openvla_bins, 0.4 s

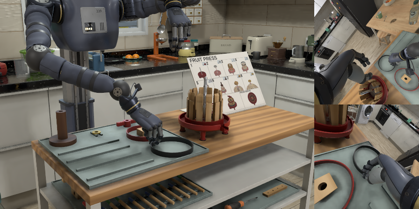R -15 133 1283, 7 91 41, 91 11 -40, 0, tips 16 40 124, 25 53 125, 9 52 125, -10 40 61, -21 40 55. L 59 -207 1261, -2 95 32, -30 -31 90, 26, tips 15 -26 124, 24 -67 125, 6 -67 125, -10 -40 66, -21 -39 59. Base. Camera 499, 0 -96 -27

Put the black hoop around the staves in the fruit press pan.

128 105 122 128 128 128 0 128 128 128 128 128 128 128 128 128 128 129 126 128 129 127 128 128 128 128 128 128 69 128 128 128 128 128 128 128 128 128 128 128 128 128 128 128 128 128 128
